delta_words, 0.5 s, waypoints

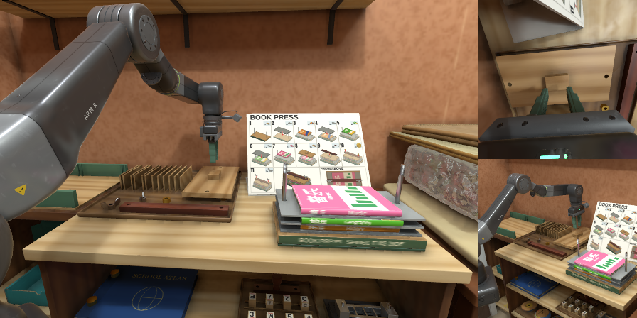R -90 207 840, 0 100 0, -8 0 -100, 36. Base. Camera 1118, 0 24 97, 100 0 0

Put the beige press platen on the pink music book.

R right 0 tipaway 0 open 49 B500500500
